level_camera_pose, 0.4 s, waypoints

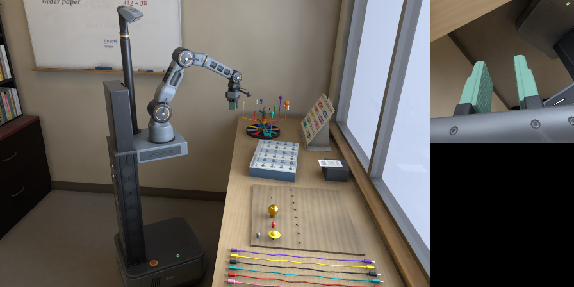R 116 636 1994, 0 100 0, -36 0 -93, 29. Base. Camera 896, 0 40 92, 100 -1 0
R529659749500600500464500407029 B500500500

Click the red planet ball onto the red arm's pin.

R529659748500600500464500407029 B461504369
